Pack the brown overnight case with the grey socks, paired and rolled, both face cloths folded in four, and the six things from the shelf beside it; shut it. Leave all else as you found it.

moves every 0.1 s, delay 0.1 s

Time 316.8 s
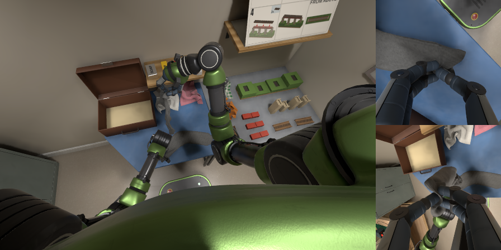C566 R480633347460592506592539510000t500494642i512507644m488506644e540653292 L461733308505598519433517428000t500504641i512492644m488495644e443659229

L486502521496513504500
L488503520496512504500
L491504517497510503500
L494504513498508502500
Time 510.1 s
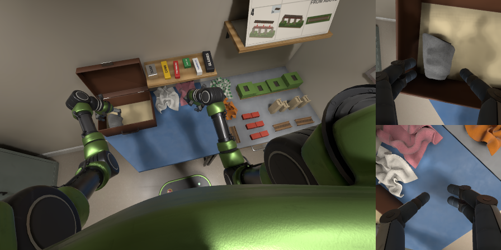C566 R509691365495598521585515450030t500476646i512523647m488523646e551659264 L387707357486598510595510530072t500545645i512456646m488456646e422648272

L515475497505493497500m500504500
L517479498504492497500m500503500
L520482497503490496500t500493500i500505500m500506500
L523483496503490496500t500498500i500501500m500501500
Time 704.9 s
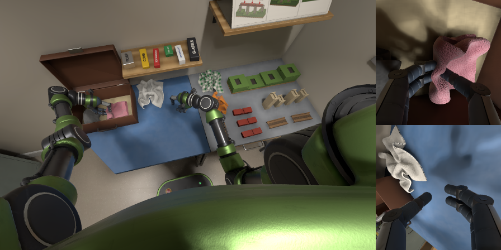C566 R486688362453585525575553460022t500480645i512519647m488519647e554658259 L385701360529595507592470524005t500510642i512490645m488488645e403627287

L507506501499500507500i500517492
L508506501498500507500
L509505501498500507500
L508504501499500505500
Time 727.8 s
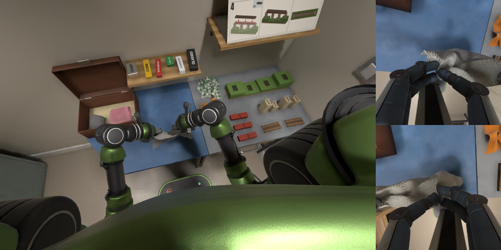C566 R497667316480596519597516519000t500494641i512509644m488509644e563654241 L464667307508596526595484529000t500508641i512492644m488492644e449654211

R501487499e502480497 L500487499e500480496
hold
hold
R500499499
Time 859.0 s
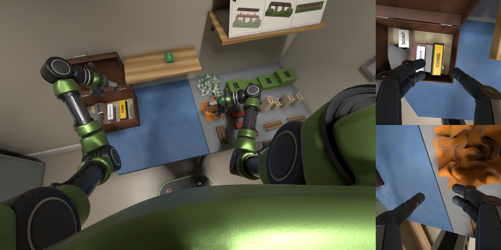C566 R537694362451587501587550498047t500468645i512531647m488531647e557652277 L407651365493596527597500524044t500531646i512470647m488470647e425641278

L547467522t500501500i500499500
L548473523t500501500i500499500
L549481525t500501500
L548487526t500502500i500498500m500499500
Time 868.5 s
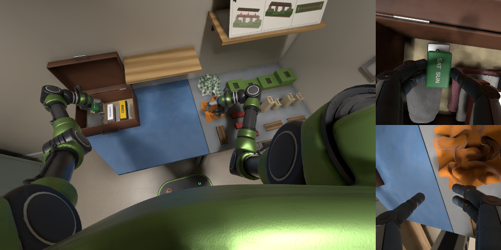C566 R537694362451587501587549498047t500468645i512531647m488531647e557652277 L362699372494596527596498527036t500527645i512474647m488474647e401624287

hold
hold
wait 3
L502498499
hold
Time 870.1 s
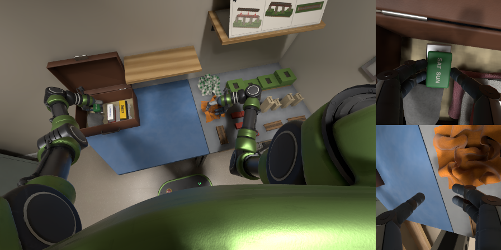C566 R537694361451587501587549498047t500468645i512531647m488531647e557652277 L362703372494596526596499527036t500527645i512474646m488474646e400621289

L500505500
L501504500501501501500
L501503499
hold
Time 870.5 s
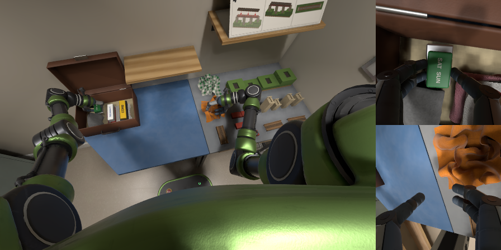C566 R537694362451587501587549498047t500468645i512531647m488531647e557652277 L361705373494596527596499527036t500527645i512475646m488475646e398618291

L501498498
hold
hold
hold
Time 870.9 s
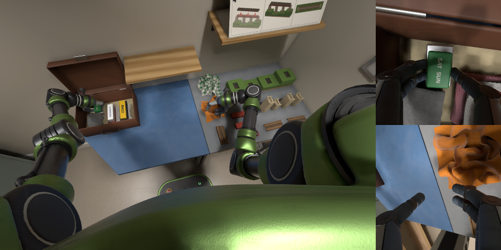C566 R537694362451587501587550498047t500468645i512531647m488531647e557652277 L361705373493596527596499526036t500528645i512475646m488475646e398619291

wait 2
Li500505499m500505499
L502499499t500497500i500502500m500502500
Lt500501500i500499500m500499500
Lt500502500i500498500m500498500
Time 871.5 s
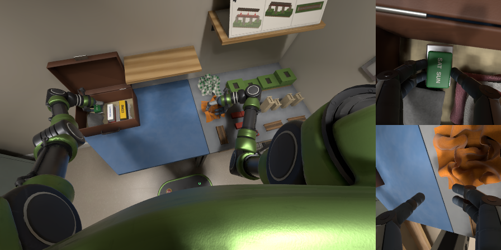C566 R537694362451587501587549498047t500468645i512531647m488531647e557652277 L361705373493596527596499526036t500528645i512474646m488475646e399619291

L501499498t500503500i500497500m500497500
Lt500504500i500497500m500497500
Lt500503500i500497500m500497500
Lm500497500
Li500498500
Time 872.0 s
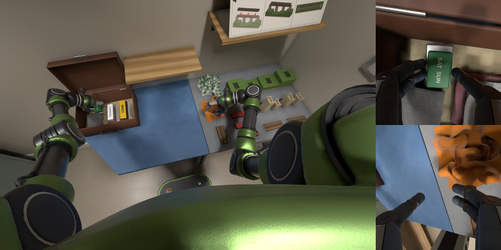C566 R537694361451587501587549498047t500468645i512531647m488531647e557652277 L361705373493596527596499526044t500532646i512471646m488471646e399619291

L501492498
L501483498
L502469496
L502457495
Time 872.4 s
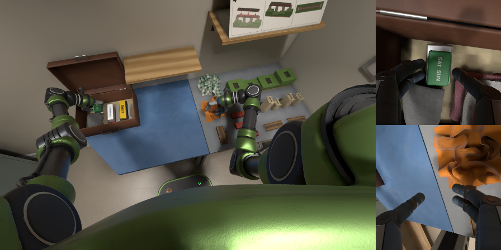C566 R537694361451587501587549498047t500468645i512531647m488531647e557652277 L362702373493596527597499526046t500532646i512469646m488469646e400621289

L502463495
L501477496
hold
hold
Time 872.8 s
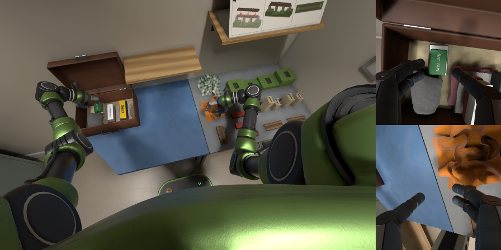C566 R537694362450587501587550498047t500468645i512531647m488531647e557652277 L362692371493596527596499526047t500532646i512469646m488469646e403627285

hold
hold
R501498499 L501498499
R501494499e500495501 L501494499e499493502
R501488499e500488501 L501487499e499486502
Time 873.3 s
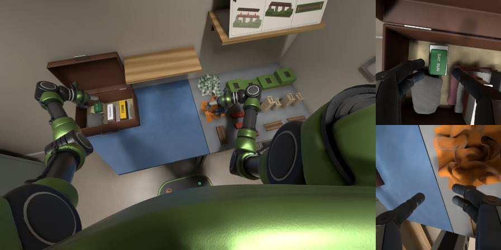C566 R537694361451587501587549498047t500468645i512531647m488531647e557652277 L362691371493596527596499526047t500532646i512469646m488469646e403627285

R500480499e500480501 L501479499e499477502
R500473499e500475501 L501472499e499473502
R500467499e500473501 L501466499e499472501
R501468499e500473502 L501467499e499472502
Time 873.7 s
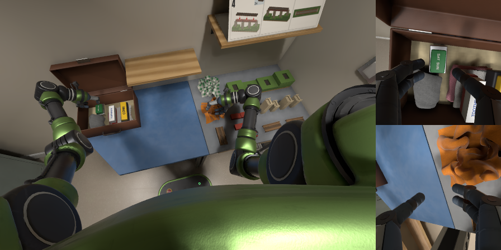C566 R536692362451587501587549499047t500468645i512531647m488531647e557651278 L361690372493596527596499526047t500532646i512469646m488469646e403625285

R501471499e500473502 L501470499e499471502
R501472499e500473502 L501472499e499471502
R500472499e500473502 L501472499e499471502
R500473499e500473502 L500472499e499471502
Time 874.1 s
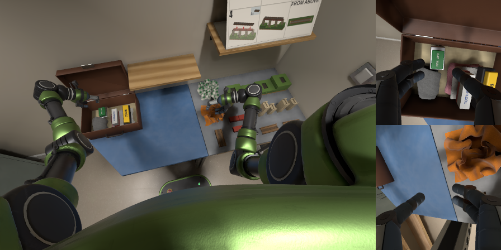C566 R535692359451587502587549498047t500468645i512531647m488531647e554652275 L360689371494596527597499525047t500532646i512469646m488469646e400626284

R500474499e500473502 L500473499e499471502
R501473499e500473502 L501473499e499471502
R501473499e500473502 L501473499e499471502
R501473499e500473502 L501473499e499471502
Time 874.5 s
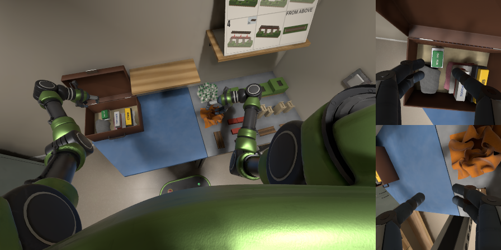C565 R537691361451587501587549499047t500468645i512531647m488531647e558651277 L362689369493596527596499527047t500532646i512469646m488469646e404626283

R500473499e500473502 L501473498e499471502
R500476499e500473502 L501475499e498470502
R500481499e500475502 L501480499e498472502
L501488499
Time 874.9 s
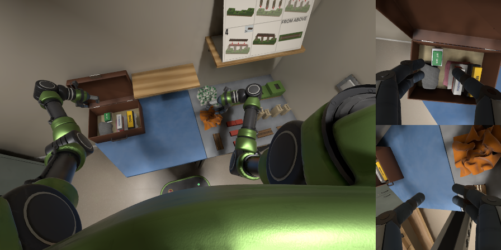C566 R535691360451587502587549498047t500468645i512531647m488531647e555651275 L360689371494596527597499526047t500532646i512469646m488469646e401626284

R501495499
hold
hold
hold
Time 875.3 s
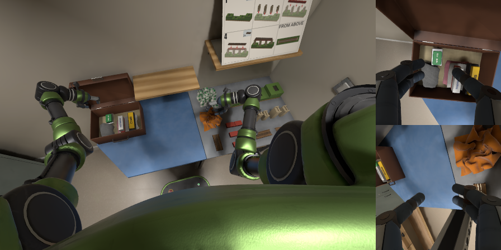C566 R538694363451587501587549498047t500468645i512531647m488531647e558653278 L364692374493596527597499526047t500532646i512469646m488469646e404627287

hold
L501495499500502501500
L501492499500505504500t500499500m500501500
L502487500500509507500
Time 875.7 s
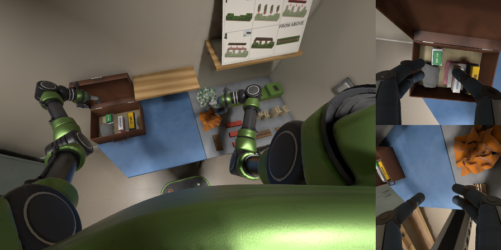C566 R538694363451587501587549498047t500468645i512531647m488531647e558653278 L364691373493596527597500525047t500532646i512469646m488469646e404627287

L504485501500512509500
L505482502500514510500i500501500
L505481502500515511500t500499500i500500501
L505480503500516512500t500496499i500503500m500503500
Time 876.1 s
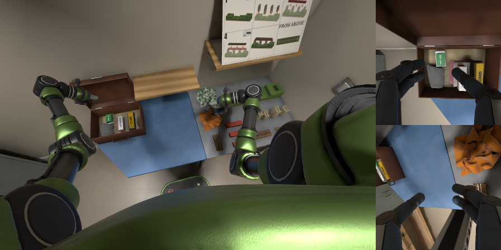C566 R538694363451587501587549498047t500468645i512531647m488531647e558653278 L364686374487595529599510511045t500532646i512469646m488470646e406628287

L505481503501517513500t500499500i500502500m500501500
L506481504501517513500t500497499i500503499m500503499
L506481504500517512500t500499500i500501500m500501500
L506481505500516512500t500500501m500500501
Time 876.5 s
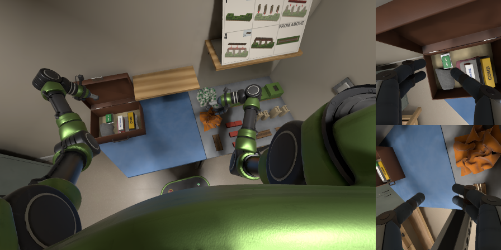C566 R538694363451587501587549498047t500468645i512531647m488531647e558653278 L366680376479592533596525492041t500529645i512471646m488472646e409629287

L506481505500516512500t500501501m500499501
L507481506500517512500
L508480507499517512500m500501500
L509480508499517512500
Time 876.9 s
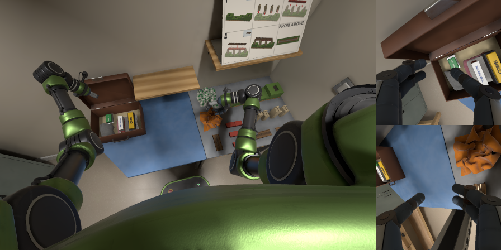C566 R538694363451587501587549498047t500468645i512531647m488531647e558653278 L368674378473589538588538473041t500530646i512471647m488471647e412630289

L509480509500517512500
L509482509500517512500
L509483510500517512500t500499500i500501500
L508487510500516512500
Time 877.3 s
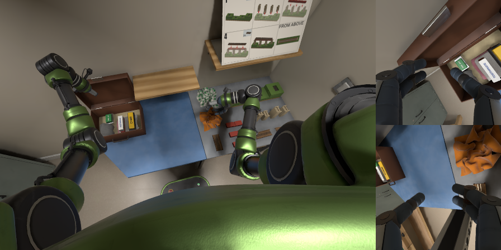C566 R538694363451587501587550498047t500468645i512531647m488531647e558653278 L370667382469585543575550456041t500530646i512472647m488472647e415630291

L507489511500517512500
L506494512499517509500
L506496512497518507500
L505498514496519504500
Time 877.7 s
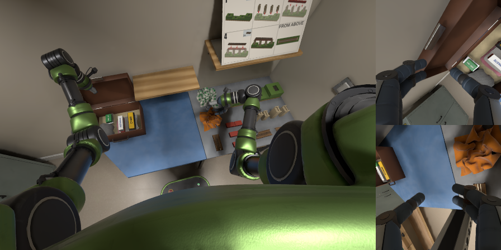C566 R538694363450587501587550498047t500468645i512531647m488531647e558653278 L373664386468581549558558442040t500529646i512472647m488472647e417629293

L504499515495520502500
L503500516495520501500
L502500517495520501500
L502501517495519501500
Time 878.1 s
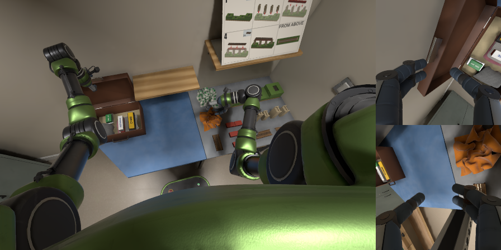C566 R538694363451587501587550498047t500468645i512531647m488531647e558653278 L374664392478583551541556427040t500529646i512472647m488472647e416624298

L501501517496518502500
L501502515496515501500
L501501511497511501500
L501500506
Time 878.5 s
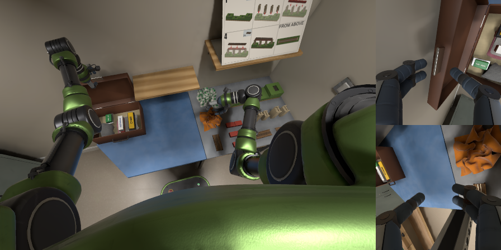C566 R538694363451587501587550498047t500468645i512531647m488531647e558653278 L375665398487585550524552418040t500529646i512472647m488472647e414615305

hold
L501499499500501500500
hold
hold
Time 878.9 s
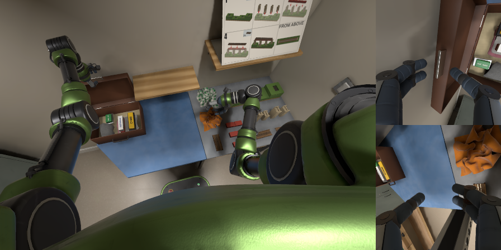C566 R538694363450587501587550498047t500468645i512531647m488531647e558653278 L375666399488586550521551417040t500529646i512472647m488472647e414612307

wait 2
Lt500499500i500501500m500501500
L501501499
L501502499
L502504499
L502505499
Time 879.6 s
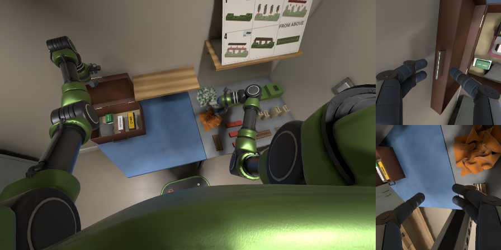C566 R538694363450587501587550498047t500468645i512531647m488531647e558653278 L375666399488586550521551417038t500528646i512473647m488473647e414612307

L502506499500500501500
L502506499
L501506499m500501500
L501506499
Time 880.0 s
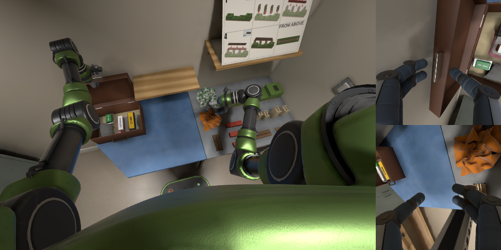C566 R538694363451587501587550498047t500468645i512531647m488531647e558653278 L376669400488586550520551416038t500528646i512473647m488473647e414612307

L501506498
L501506498
L501506498499500500500
L500506498
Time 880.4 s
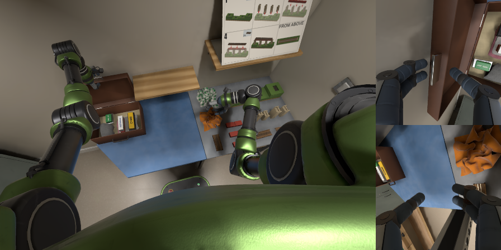C566 R538694363450587501587550498047t500468645i512531647m488531647e558653278 L376671400488586550520551416038t500528646i512473647m488474647e414612307

L500506498
L500505498t500499500i500501500
L501504497
L501501496499500500500
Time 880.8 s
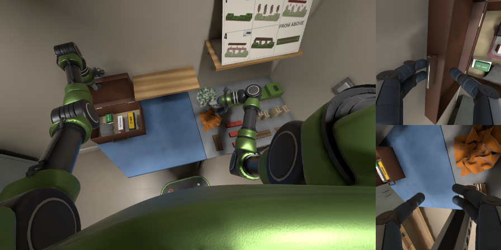C566 R538694363450587501587550498047t500468645i512531647m488531647e558653278 L376674399488586549520550416037t500528646i512473647m488474647e414611308

L502500494
L502498493499500499500
L502498491499500499500
L502498491
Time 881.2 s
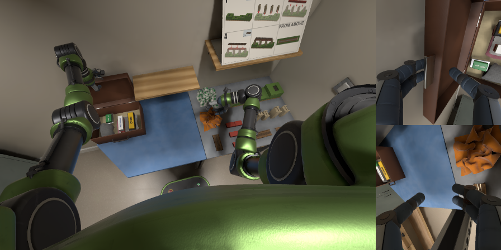C566 R538694363450587501587550498047t500468645i512531647m488531647e558653278 L376674398488587548520549415036t500527646i512474647m488474647e414612307

L502498491499500500500
L502498491499500500500
L502498491499500500500
L502498491499500500500
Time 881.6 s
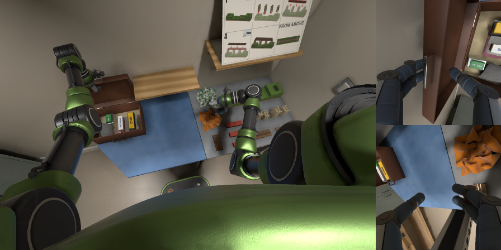C566 R538694363450587501587550498047t500468645i512531647m488531647e558653278 L377673396489588547521548415036t500527646i512474647m488474647e415615305

L502498491t500499500i500501500m500501500
L502497492499500500500
L502498492
L502497492i500501500m500501500
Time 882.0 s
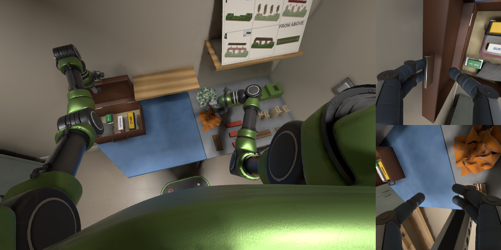C566 R538694363450587501587550498047t500468645i512531647m488531647e558653278 L377673393489588546521547414035t500526646i512474647m488474647e415617304

L502498491
L502497491t500498500i500502500m500502500
L502498491t500497499m500503499
L502497492t500494498i500504499m500505499
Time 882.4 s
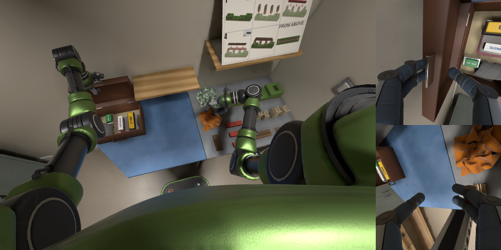C566 R538694363450587501587550498047t500468645i512531647m488531647e558653278 L378672391489588545521547414034t500525646i512475647m488475647e416620302

L502497492t500494498i500505499m500505499
L502497492t500493498i500505498m500506498
L502498492501500500500t500498499i500502499m500502499
L502497492t500495499i500505499m500505499
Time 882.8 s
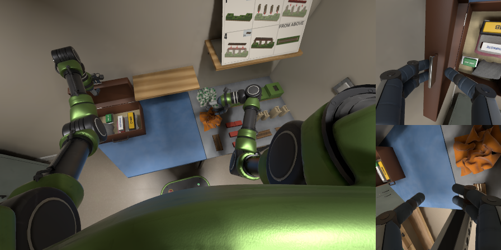C566 R538694363450587501587550498047t500468645i512531647m488531647e558653278 L378672388489588545521547414022t500518643i512480645m488480646e417622300

L502497492502500500500t500498500i500502500m500502500
L503498491t500497500i500503500m500504500
L503499491502500500500m500502500
L502498492502500501500t500497500i500503500m500504500
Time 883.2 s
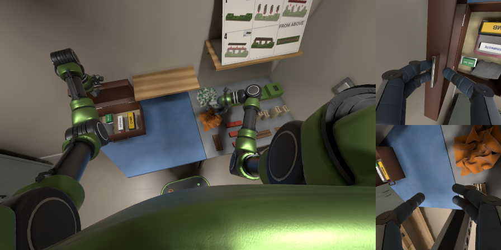C566 R538694363450587501587550498047t500468645i512531647m488531647e558653278 L379671386489588547521548415016t500516643i512482645m488483645e417625297

L502499492503500501500t500496499i500503499m500504499
L502499492t500498500i500502500
L502500492503500501500t500497500i500503500m500503499
L502500492i500503500m500503500
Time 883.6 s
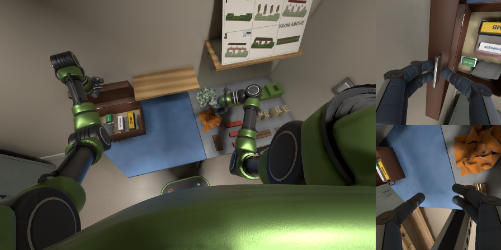C566 R538694363450587501587550498047t500468645i512531647m488531647e558653278 L379671384488586549520551416010t500512643i512485645m488486645e419629294

L502500492502500500500t500497500i500503500m500503500
L502500491502500500500t500497500i500503500m500503500
L502501491503500500500t500499500i500501500m500502500
L502500491503500501500t500498499i500502499m500503499
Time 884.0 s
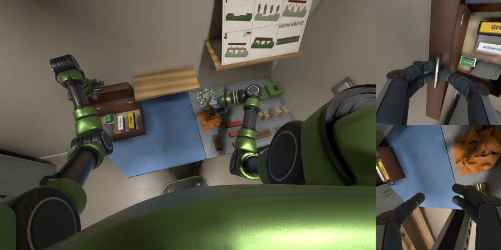C566 R538694363450587501587550498047t500468645i512531647m488531647e558653278 L380671381487585552520553418005t500510643i512488645m488488645e420632291

L502500491
L502500492502500501500t500496499i500503500m500504499
L502500493
hold
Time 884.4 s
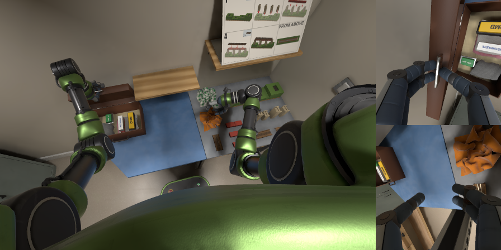C566 R538694363451587501587550498047t500468645i512531647m488531647e558653278 L381672379487583554519555419004t500510643i512489645m488489645e421635287

Li500503499
Lt500498499i500502499
Lt500499500i500501500m500502500
Lt500500501i500499500m500501500
Lt500501501i500499501m500500501
L501500497501500500500m500500499
L501501494t500499500i500501500m500500499
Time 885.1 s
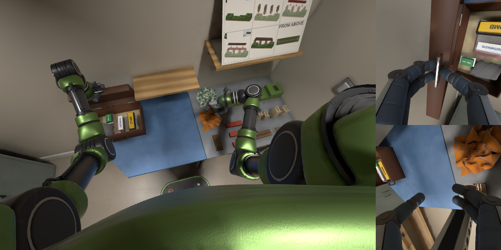C566 R538694363450587501587550498047t500468645i512531647m488531647e558653278 L381672378486583554519556419005t500511645i512488646m488489646e421635286

L502502490502501500500t500500499i500500499m500500499
L503503486503501500500
L504504483505500501500i500500499
L505506481505500501500t500501500m500499500
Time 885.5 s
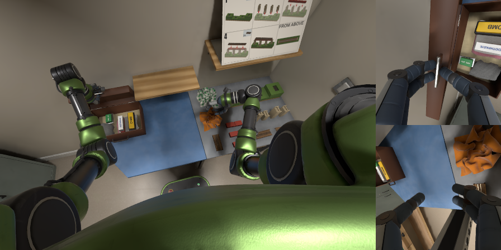C566 R538694363450587501587550498047t500468645i512531647m488531647e558653278 L381673375487581556519558421006t500511644i512488645m488488645e422638283

L505507480506500501500
L505508479506500501500
L505509480506500501500
L505509480506500502500
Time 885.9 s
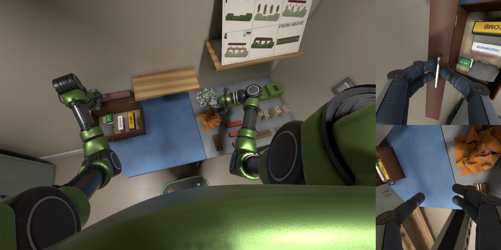C566 R538694363450587501587550498047t500468645i512531647m488531647e558653278 L383675369486577562518564425007t500511644i512488645m488487645e426643275

L505510480506500502500
L505510480506500502500
L504511481506500501500
L504512481506500501500
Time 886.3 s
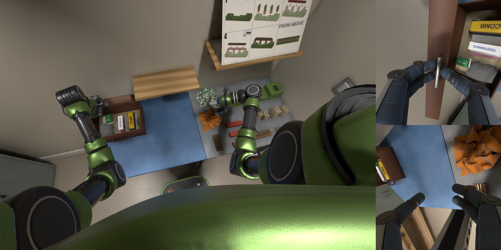C566 R538694363450587501587550498047t500468645i512531647m488531647e558653278 L385679363484572567517569429007t500512644i512488645m488487646e430648265

L504513482506500501500
L504513482506500502500
L504513483507500502500
L504514483507500502500
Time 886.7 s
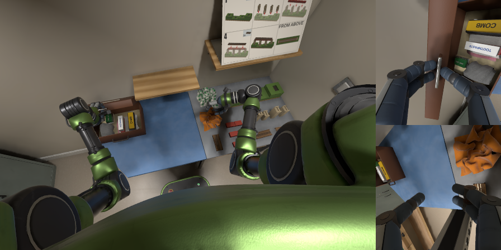C566 R538694363450587501587550498047t500468645i512531647m488531647e558653279 L386683357483567572516574435007t500512644i512488645m488487646e434651256

L504514483507500501500
L504515483507500501500
L504515484507500502500
L504516485507500502500
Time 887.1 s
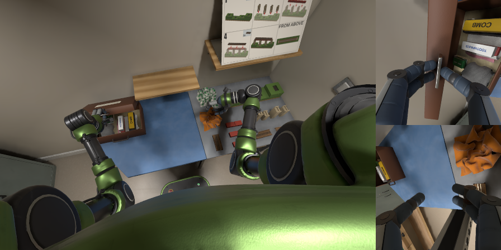C566 R538694363450587501587550498047t500468645i512531647m488531647e558653279 L387688352482561577515579441007t500512644i512488645m488487646e439653248

L504516485507500502500
L504517485507500502500
L503517486507500502500
L503517487507500502500
